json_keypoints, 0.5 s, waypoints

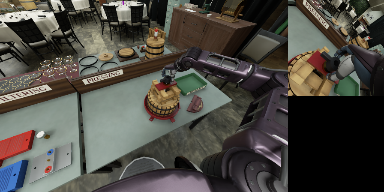R 513 -264 1060, -1 -3 -100, 97 23 -1, 58, tips 12 3 104, 20 74 105, 5 74 105, -8 36 49, -18 34 46. Base. Head -14 52. Camera 124 -22 1446, 60 -15 -78, -25 -97 0
{"arm": {"points": [513.5, -261.2, 1180.4, 474.5, -273.4, 1061.0, 550.5, -255.1, 1059.9], "thumb": [12.4, 3.2, 103.9], "index": [19.8, 73.9, 104.9], "middle": [5.5, 74.1, 105.1], "ring": [-8.4, 36.0, 49.4], "little": [-18.2, 33.8, 45.7]}, "base": [0.0, 0.0, 0.000], "head": [-0.251, 0.901]}

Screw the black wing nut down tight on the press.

{"arm": {"points": [497.4, -250.3, 1211.2, 459.5, -262.3, 1091.8, 533.3, -244.5, 1090.7], "thumb": [12.4, 5.2, 104.1], "index": [20.3, 74.4, 105.4], "middle": [5.5, 73.8, 105.3], "ring": [-8.4, 35.2, 53.6], "little": [-17.2, 31.8, 48.7]}, "base": [-0.1, 0.1, 0.000], "head": [-0.242, 0.898]}
